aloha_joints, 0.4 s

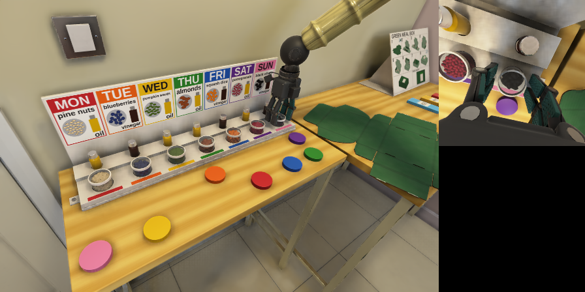R joints 136 40 14 107 -59 -46 45, 700 -390 911, 0 1 -100, -26 -97 -1, 64. Torso joints 649. Base. Camera 389 300 1328, 51 -60 -62, -73 -68 5
[2.373, 0.691, 0.246, 1.865, -1.022, -0.797, 0.789, 0.57, 0.649, 0.000, 0.000, 0.000]

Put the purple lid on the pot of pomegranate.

[2.378, 0.691, 0.246, 1.866, -1.020, -0.800, 0.787, 0.61, 0.649, 0.000, 0.000, 0.000]
